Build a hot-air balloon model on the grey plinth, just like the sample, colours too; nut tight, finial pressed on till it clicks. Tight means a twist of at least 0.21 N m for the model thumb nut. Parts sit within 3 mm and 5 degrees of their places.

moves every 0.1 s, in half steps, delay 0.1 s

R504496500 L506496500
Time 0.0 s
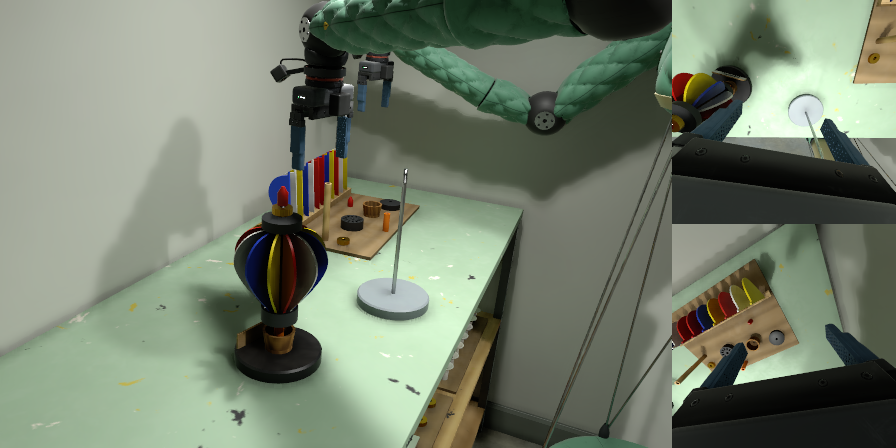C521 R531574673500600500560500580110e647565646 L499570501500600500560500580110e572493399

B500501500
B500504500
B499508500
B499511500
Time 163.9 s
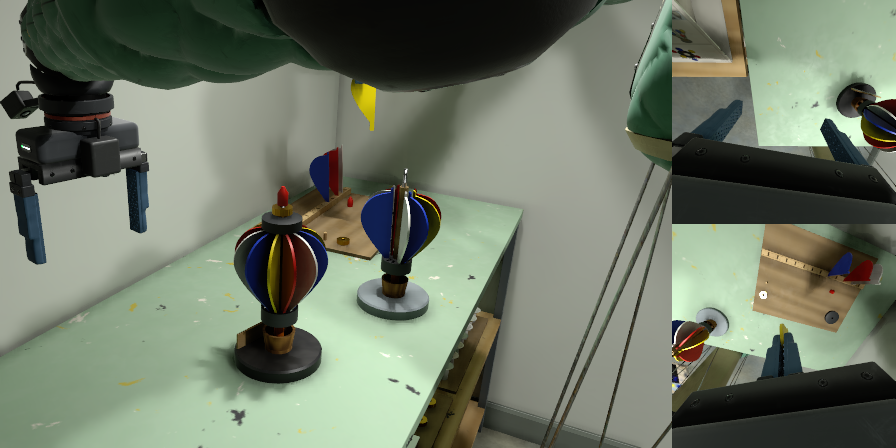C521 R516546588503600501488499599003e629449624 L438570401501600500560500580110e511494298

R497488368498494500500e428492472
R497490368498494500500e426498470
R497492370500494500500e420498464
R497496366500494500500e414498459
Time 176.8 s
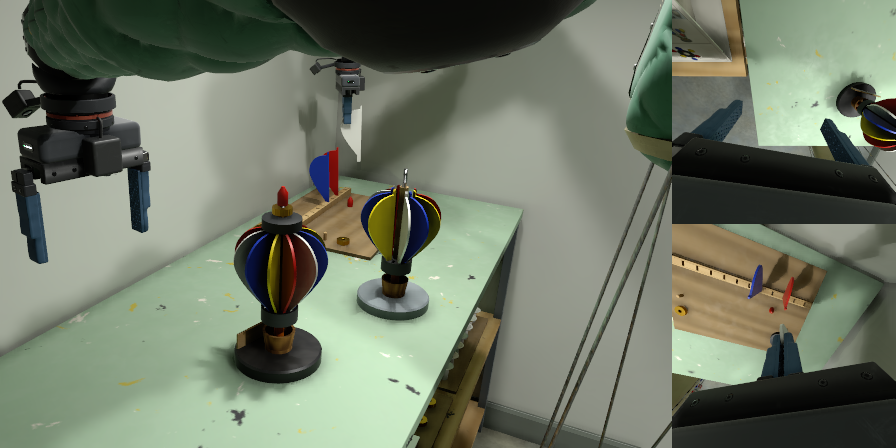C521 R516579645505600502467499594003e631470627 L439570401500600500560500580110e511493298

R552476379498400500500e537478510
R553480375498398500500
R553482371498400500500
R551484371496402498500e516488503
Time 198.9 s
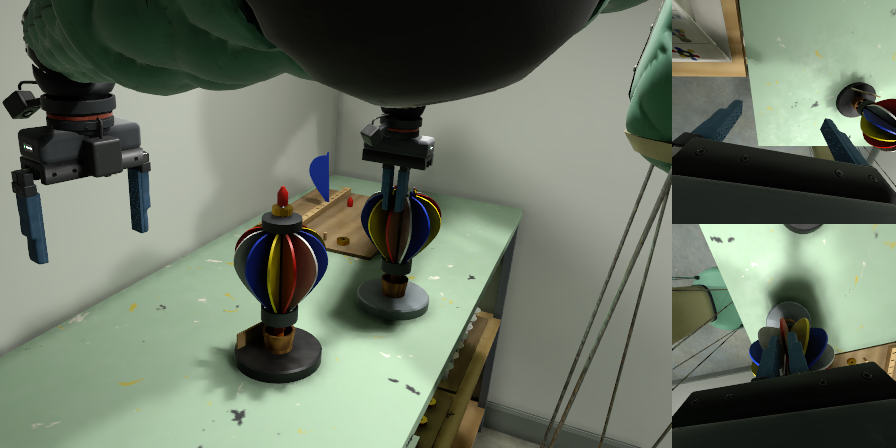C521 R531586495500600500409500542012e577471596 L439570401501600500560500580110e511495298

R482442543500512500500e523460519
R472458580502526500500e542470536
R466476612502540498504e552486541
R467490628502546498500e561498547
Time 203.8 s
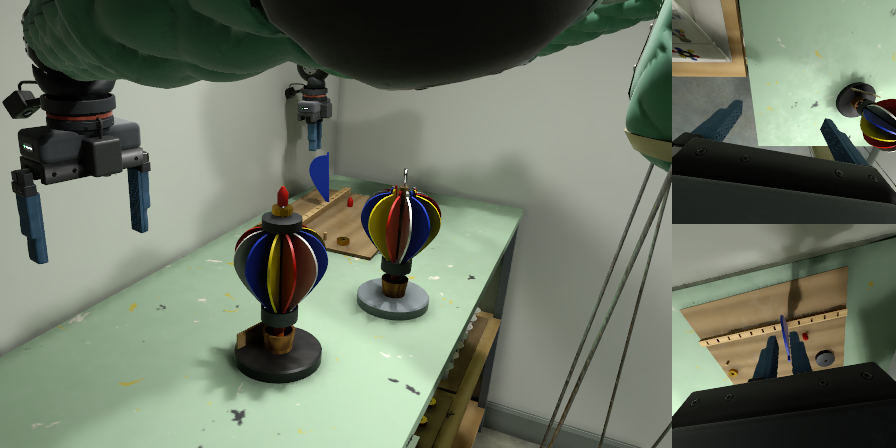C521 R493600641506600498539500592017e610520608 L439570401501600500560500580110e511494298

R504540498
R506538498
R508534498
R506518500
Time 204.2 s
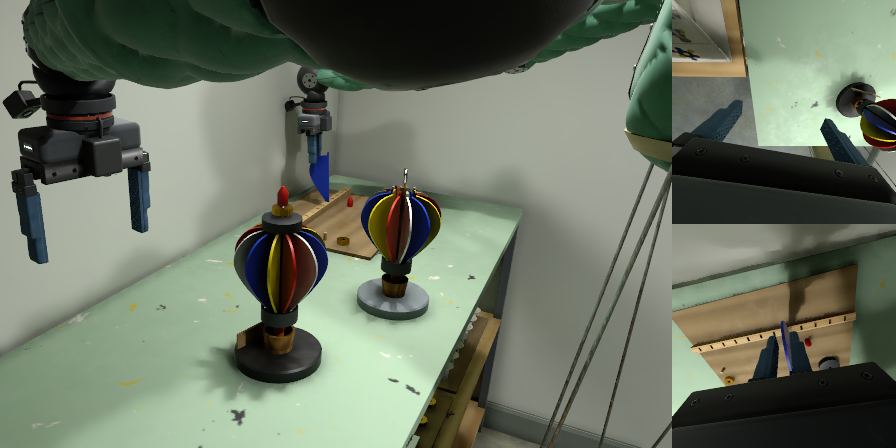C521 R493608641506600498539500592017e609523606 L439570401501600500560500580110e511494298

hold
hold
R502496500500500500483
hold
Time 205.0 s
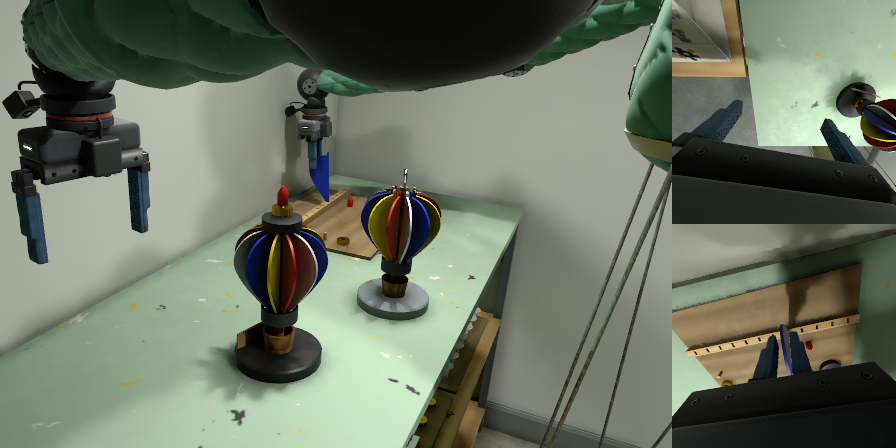C521 R493611641506600498539500592004e608524605 L439570401501600500560500580110e511494298

hold
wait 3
R504484500
R502472500
R502458500
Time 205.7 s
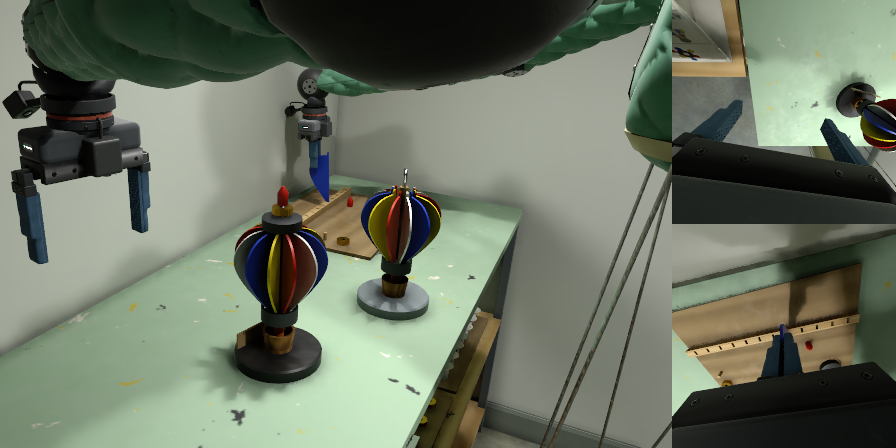C521 R493610641506600498539500592003e609524605 L439570401501600500560500580110e511494298

R502452498
R506448492500504500500
R513450477498508500500
R529458446498518500500e529496516
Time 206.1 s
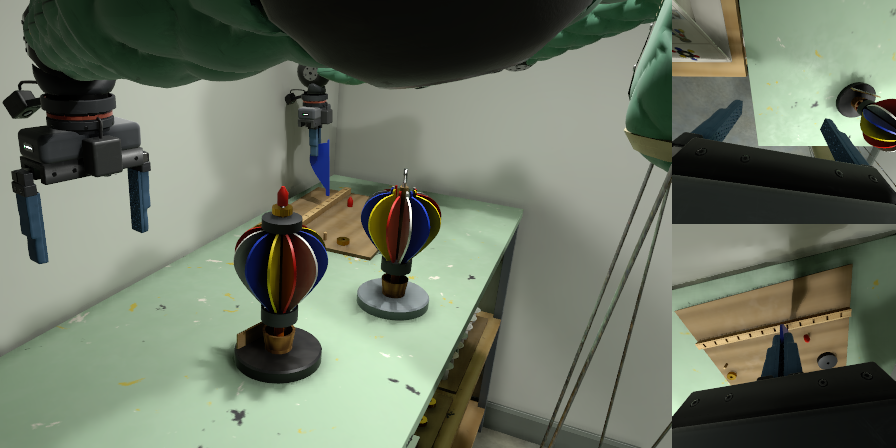C521 R493601640506600498540499592003e611520608 L439570401501600500560500580110e511494298

R544466418500528502500e549504523
R555470399500534502500
R560468389498536500500
R562468385498538500500
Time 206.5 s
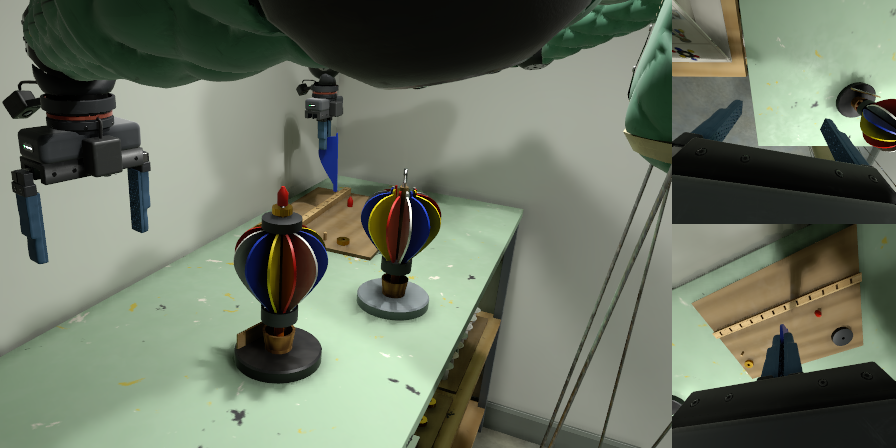C521 R500594625504600498555499584003e624521614 L439570401501600500560500580110e511494298

R560472387498536500500e544514508
R564474386500536500500
R566474386500534500500
R566476388500534500500
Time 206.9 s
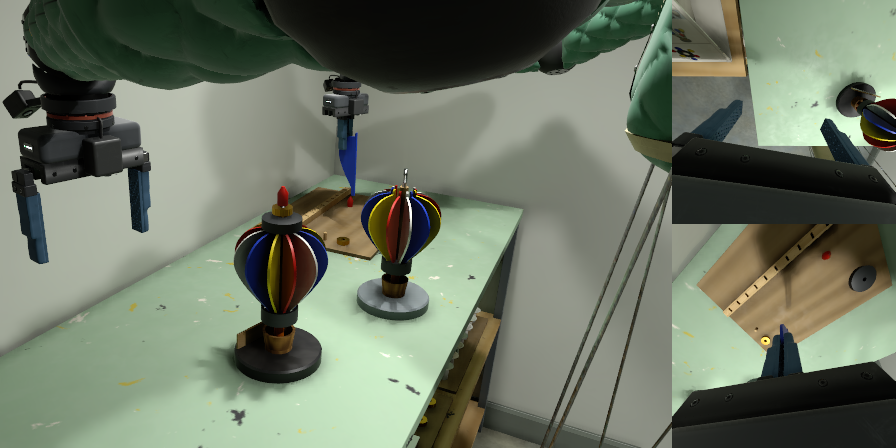C521 R513588602503600497575500566003e638523618 L439570401501600500560500580110e511494298

R568478390498534500500
R568478388498534500500e528520497
R568480388500536500500
R562482387500540500500
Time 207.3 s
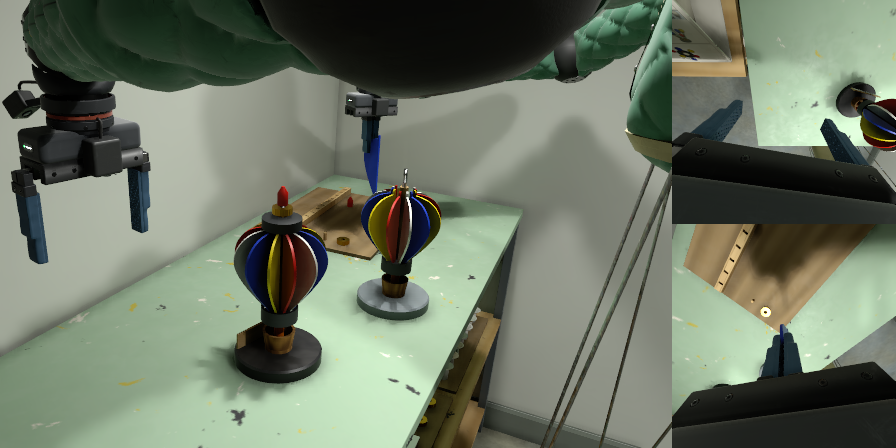C521 R526583579501600497589500546003e647527618 L439570401501600500560500580110e511495298

R562484381500546500500
R556484385502552500500
R552486379502562500500e482546471
R544490379502570500500e470554464
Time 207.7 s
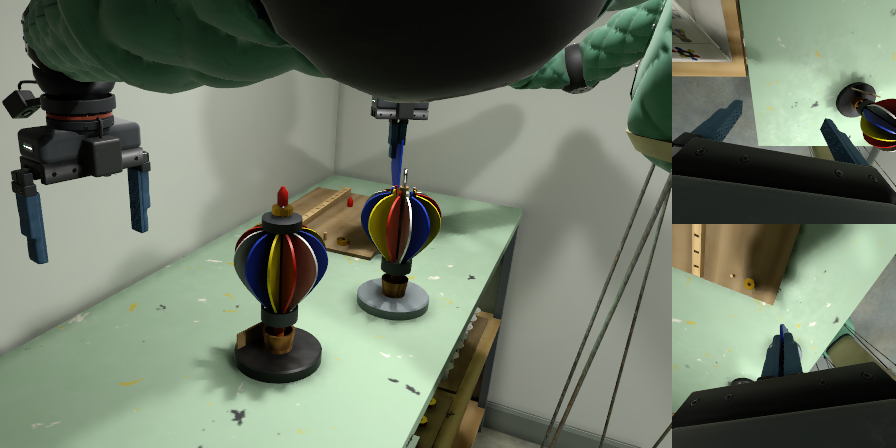C521 R539580555500600498599500515003e650534615 L439570401500600500560500580110e511495298

R536494386502572500500e464562456
R525504403502562500500e461562452
R512514427502546500500
R502528454500526498500
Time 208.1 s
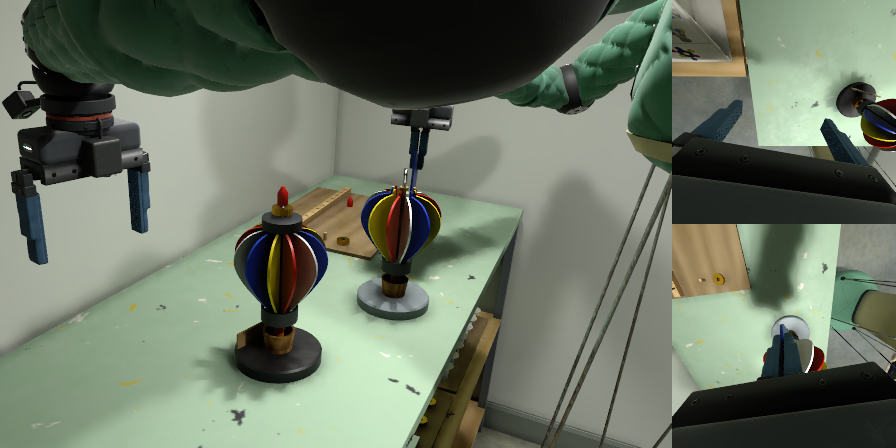C521 R546579532499600500595501468003e645546607 L439570401500600500560500580110e511495298

R496536470
R495526484
R500512492
R502502498500500502500
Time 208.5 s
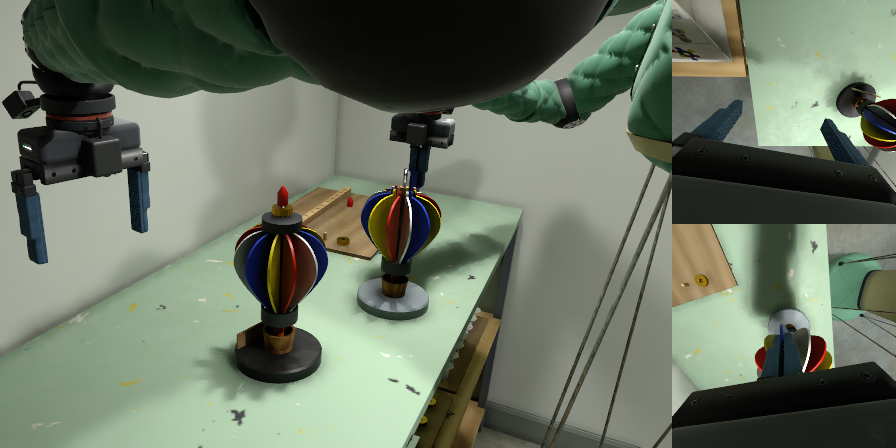C521 R545586524500600500590500457003e642552601 L439570401500600500560500580110e511495298

hold
hold
R502496502
hold
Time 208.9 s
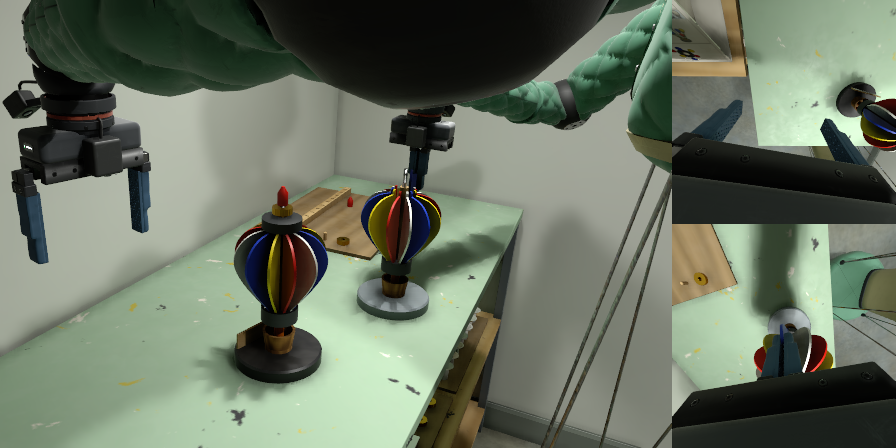C521 R545586524500600500590500457003e642553601 L439570401500600500560500580110e511495298

hold
R502498498
R500500494
R499502490
R499502490
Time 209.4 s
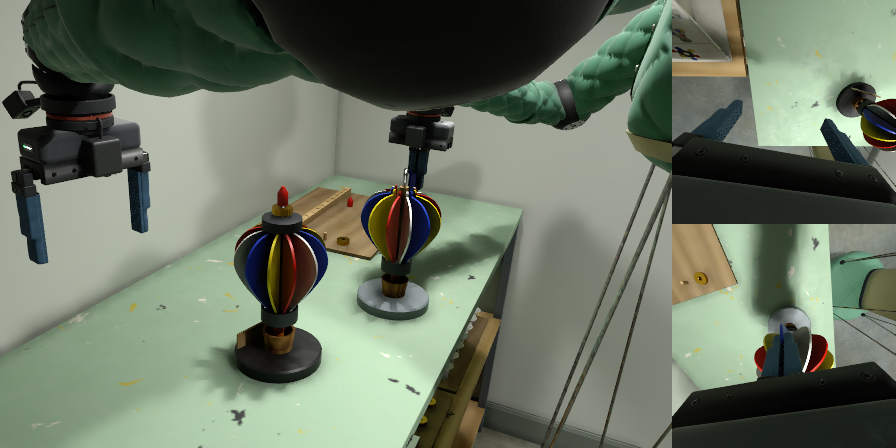C521 R544586523500600500590500457003e642553601 L439570401500600500560500580110e511495298

R497502490
R497502490
R497502490
R499502490
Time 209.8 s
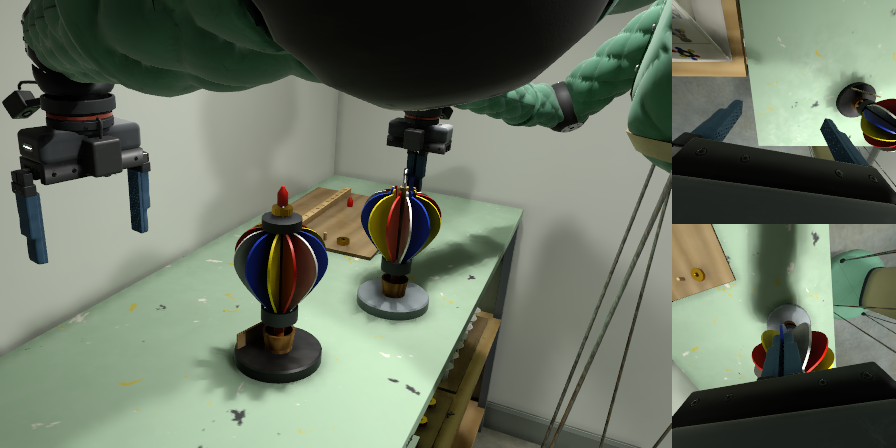C521 R543587521500600500590500457003e640554600 L439570401500600500560500580110e511495298

R500502492
R502504496
R502506500
R504506500
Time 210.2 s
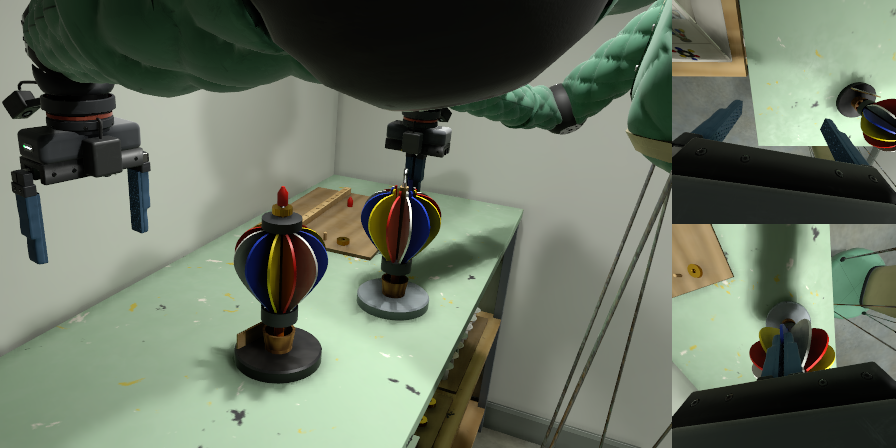C521 R543588520500600500590500457003e639555598 L439570401500600500560500580110e511495298

R504504500
R504506500
R502508500e492498500
R502510500
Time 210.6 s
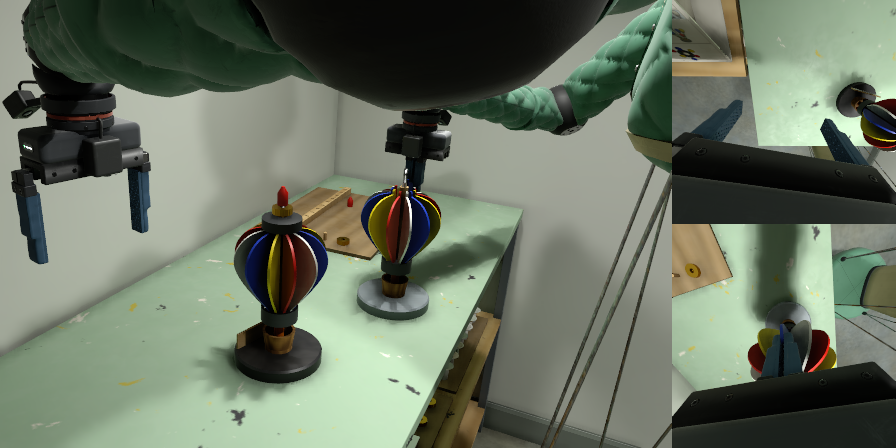C521 R543590519500600500590500457003e640555598 L439570401500600500560500580110e511495298

R502508502
R504510502
R504508500
hold
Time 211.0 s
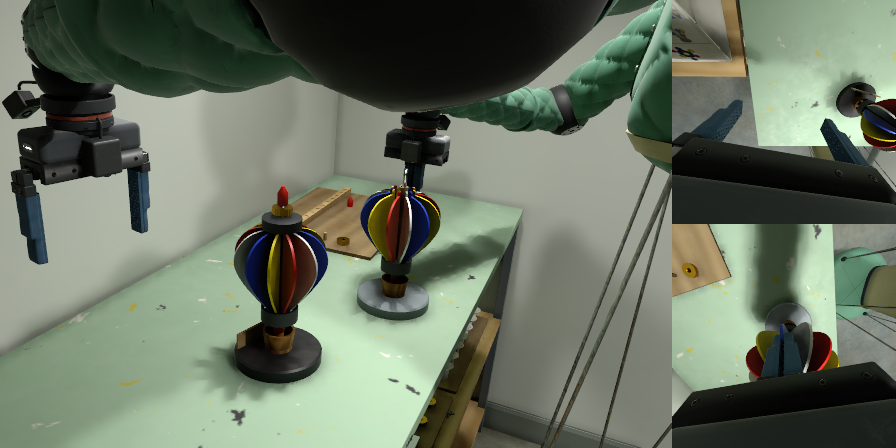C521 R543592520500600500590500457003e640555598 L439570401500600500560500580110e511495298

hold
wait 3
R502498500
hold
hold
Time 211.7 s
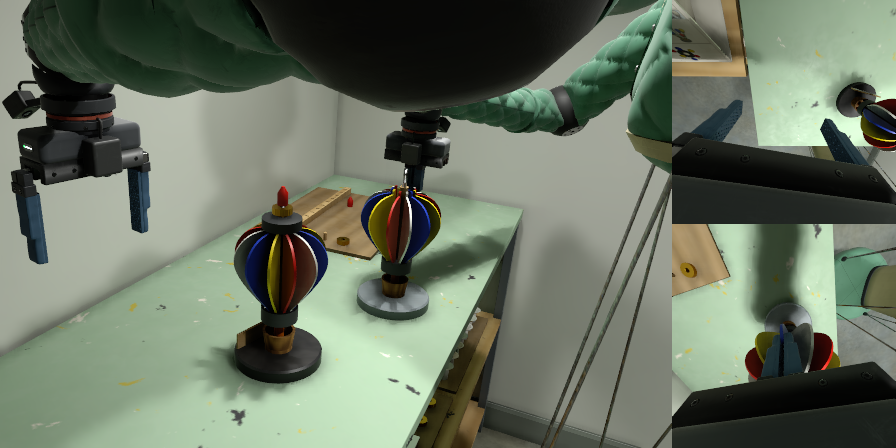C521 R543593519500600500590500457003e640556598 L439570401500600500560500580110e511495298

hold
R502498500500500500515
R502498500500500500509
hold
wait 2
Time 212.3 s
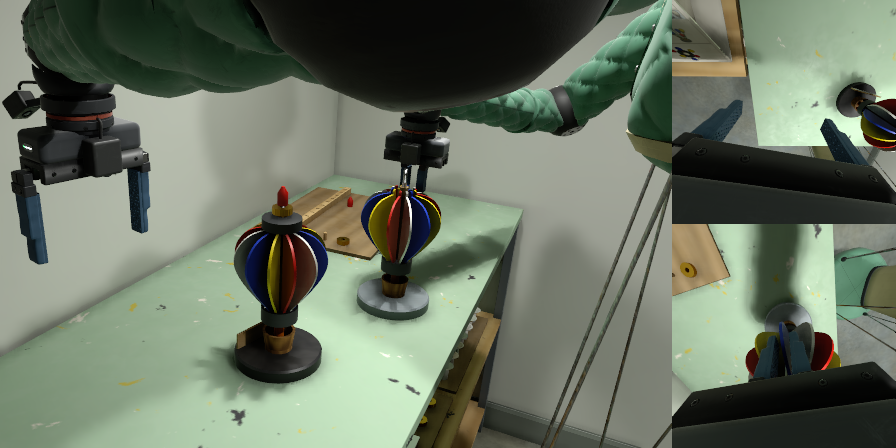C521 R542593519500600500590500457012e640556598 L439570401500600500560500580110e511495298

hold
R504488502
R504472500
R502456500
R502448502
